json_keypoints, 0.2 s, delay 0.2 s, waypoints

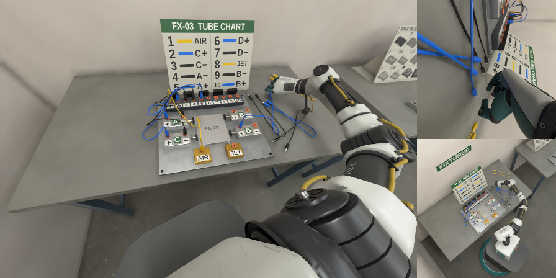R 531 -651 38, 71 -34 -62, 43 90 0, 11, tips 17 29 107, 17 65 108, 7 44 74, -10 40 66, -21 39 60. Base. Head -27 48. Camera 141 -41 487, 46 -30 -84, -45 -89 7
{"arm": {"points": [445.6, -610.3, 111.7, 524.0, -665.2, 37.8, 537.5, -637.2, 37.8], "thumb": [17.3, 28.5, 106.5], "index": [17.4, 65.4, 107.5], "middle": [6.7, 43.7, 73.8], "ring": [-10.2, 40.2, 65.9], "little": [-21.0, 38.7, 59.8]}, "base": [0.0, 0.0, 0.000], "head": [-0.469, 0.838]}

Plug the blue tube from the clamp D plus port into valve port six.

{"arm": {"points": [445.6, -610.3, 83.8, 523.9, -665.5, 9.8, 537.6, -637.0, 9.8], "thumb": [17.4, 27.7, 106.0], "index": [17.4, 65.8, 107.9], "middle": [6.6, 43.8, 74.0], "ring": [-10.2, 40.3, 65.9], "little": [-20.7, 38.6, 59.8]}, "base": [0.5, 0.6, -0.001], "head": [-0.465, 0.838]}
